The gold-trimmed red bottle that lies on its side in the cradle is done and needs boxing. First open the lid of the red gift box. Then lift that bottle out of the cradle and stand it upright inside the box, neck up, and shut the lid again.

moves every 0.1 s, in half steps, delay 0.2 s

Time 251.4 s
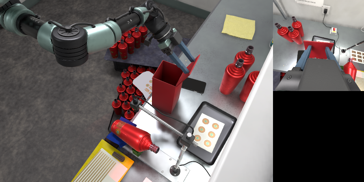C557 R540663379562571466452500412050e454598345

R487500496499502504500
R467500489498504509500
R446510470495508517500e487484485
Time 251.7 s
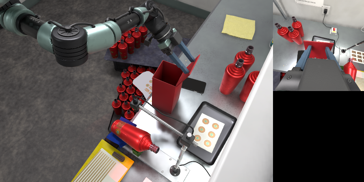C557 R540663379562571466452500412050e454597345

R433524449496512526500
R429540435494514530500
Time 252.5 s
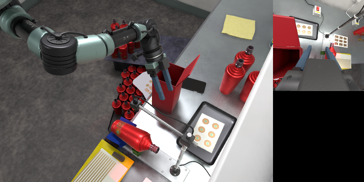C557 R517679356526584452442474423050e448598339

R482572419490518529500e524552533
R485570424491518524500e526552540
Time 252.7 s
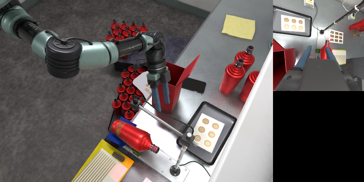C557 R514687347512585449440465428050e450603340

R485568427491516522500
R484556440492512517500
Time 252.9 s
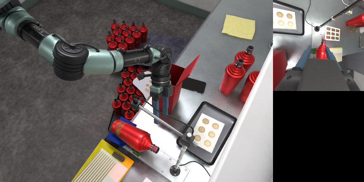C557 R512695338498584445440455433050e452609343

R488542457493508510500
R493526475496504504500
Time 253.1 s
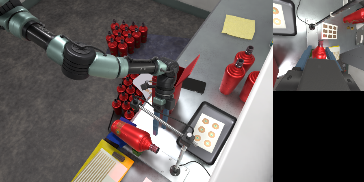C557 R510704328485581443441447440050e455618350

R498510490
R500500497500500500500
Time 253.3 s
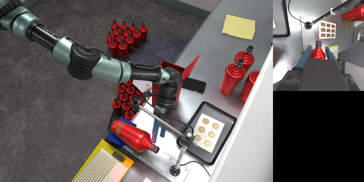C557 R509708325481579442441444442050e455620352

hold
hold
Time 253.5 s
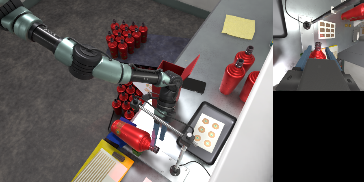C557 R508709323480579442441443443050e456622353

R500508494
R497520486
R493530480
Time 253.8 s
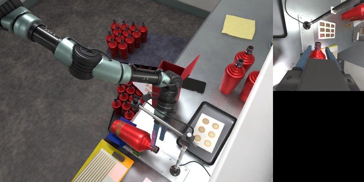C557 R508709323480579442441443443050e456622353

R492534476
R492532476
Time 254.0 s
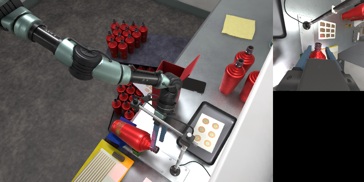C557 R508712321480579442441443443050e455624354

R493526478
R497518486
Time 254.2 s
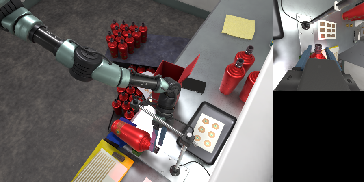C557 R507715319480579442441443443050e455626354

R498508496
hold
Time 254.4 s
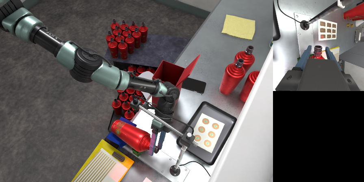C557 R506718317480579442441443443050e454628355

R500500500500500500460
R500500500500500500460
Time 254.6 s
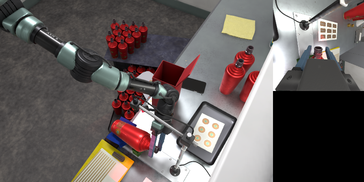C557 R506719316480579442441443443050e454629355

R500500500500500500460
R500500500500500500470
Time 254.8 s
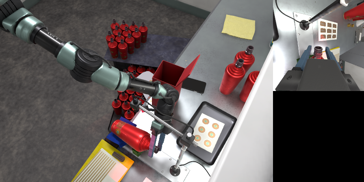C557 R506719316480579442441443443045e454629355

hold
hold
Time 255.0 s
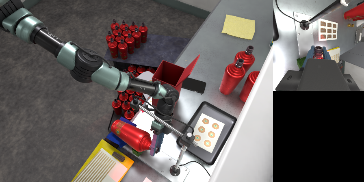C557 R506719316480579442441443443028e454629355

R495480506497506500495
R488462513494512497500
R485450522493512496500e497456470
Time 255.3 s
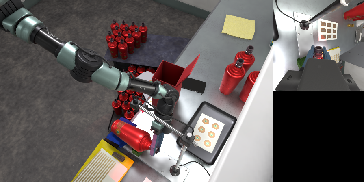C557 R506718316480579442441443443028e454629355

R484444532496510496500
R483446539497508494500
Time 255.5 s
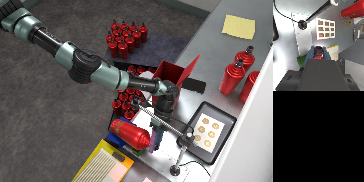C557 R504712319478577440437442448028e454623351

R482450540497508494500
R479452543498506493500
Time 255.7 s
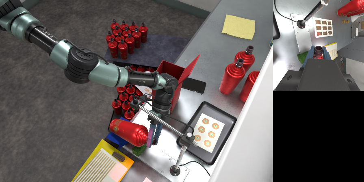C557 R502706323479577440434444451028e453618347

R475456545501504493500
R472458545502502491500e485462472
